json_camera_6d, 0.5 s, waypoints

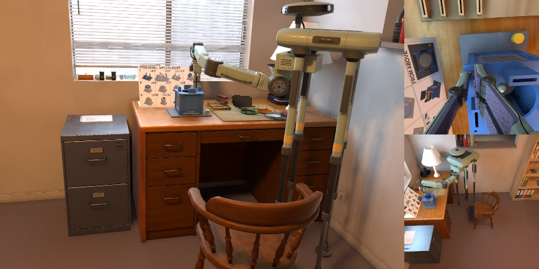R -40 -315 2324, -4 95 30, 19 30 -93, 8. Base. Camera 576, 5 -95 -31
{"arm": {"position": [-0.040, -0.315, 2.324], "rotation": [0.980, -0.020, 0.197, 0.194, 0.304, -0.933], "gripper": 0.008}, "base": [0.000, 0.000, 0.000]}

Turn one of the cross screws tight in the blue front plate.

{"arm": {"position": [-0.037, -0.317, 2.330], "rotation": [0.562, 0.276, -0.779, -0.826, 0.138, -0.547], "gripper": 0.000}, "base": [0.000, 0.000, 0.000]}
